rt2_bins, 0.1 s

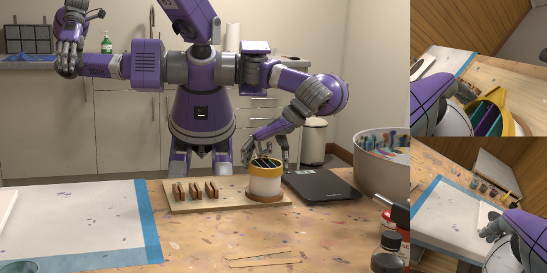R 281 -391 1066, 0 0 -100, 100 0 0, 96, tips 15 -12 123, 21 106 124, 4 106 125, -13 107 122. L 559 192 854, 4 0 -100, 18 98 1, 85, tips 15 2 124, 24 -98 126, 6 -98 125, -11 -43 56. Base. Camera 1659 49 1250, -96 -2 -28, -3 100 2

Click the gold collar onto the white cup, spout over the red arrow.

0 128 128 128 128 128 128 0 128 128 128 128 128 128 128 128 128 128 128 128 128 128 131 128 128 128 67 128 128 128 128 128 128 128 128 128 128 128 128 128 128 128
